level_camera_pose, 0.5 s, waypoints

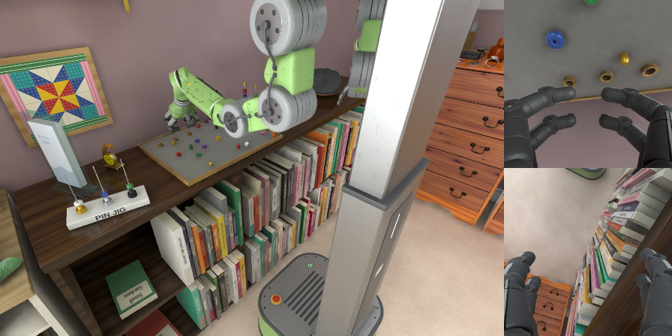R 469 463 1226, 0 100 0, -93 0 37, 126, tips 18 -74 147, 18 74 147, -18 74 147, -18 -74 147. L -306 472 1046, -26 85 46, -87 -1 -49, 27, tips 18 22 131, 18 -21 131, -18 -22 131, -18 22 131. Base. Camera 549, -2 55 83, 100 3 0
R617616557500600500407500537126t500500500i500500500m500500500r500500500 L423618512474585546413499451027t500500500i500500500m500500500r500500500 B500500500

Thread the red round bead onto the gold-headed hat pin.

L431625547476587544412500452028t500501500i500499500m500499500r500501500
